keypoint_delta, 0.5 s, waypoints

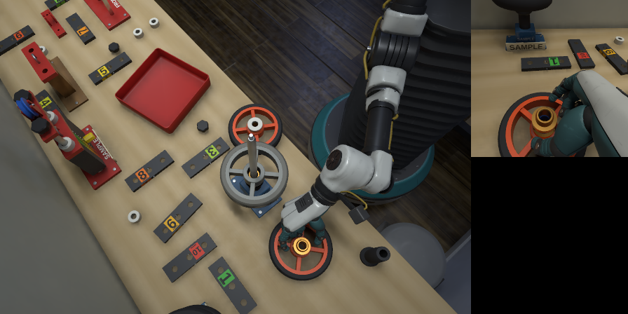R 93 775 82, 10 86 -50, -98 0 -19, 39, tips 15 10 124, 15 84 125, 6 43 74, -10 40 64, -22 39 59. Base. Camera 1626, -7 93 36, 100 8 0

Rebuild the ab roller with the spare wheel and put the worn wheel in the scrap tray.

R476316515533500529536501493t500499500i500501500m500501499r500500501l501500500 B500500500
